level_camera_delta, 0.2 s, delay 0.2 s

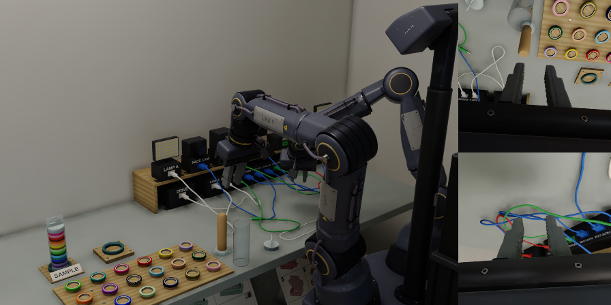R 227 682 1682, 10 82 56, -98 -1 20, 27. L 9 546 1321, -18 95 25, -80 0 -61, 25. Base. Camera 1593, 0 34 94, 100 0 0

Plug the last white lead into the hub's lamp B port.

R595535461499551499500 L500500500 B500500500
